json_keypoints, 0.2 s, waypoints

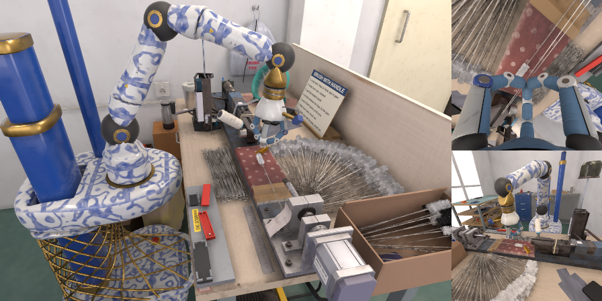R 483 -130 876, -9 1 -100, -100 -2 9, 2, tips 0 -11 131, 7 5 133, -6 5 133. Camera 239 -818 1294, 15 84 -52, 98 -19 -1
{"arm": {"points": [494.4, -131.9, 995.0, 494.2, -129.9, 874.5, 472.1, -130.4, 876.5], "thumb": [0.0, -11.0, 131.0], "index": [6.6, 5.2, 132.8], "middle": [-6.4, 4.9, 133.2]}}

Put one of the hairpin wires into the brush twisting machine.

{"arm": {"points": [505.5, -134.3, 990.2, 493.2, -131.0, 870.5, 473.5, -131.3, 874.2], "thumb": [0.0, -8.6, 130.5], "index": [2.9, 2.2, 129.6], "middle": [-2.3, 0.9, 129.2]}}
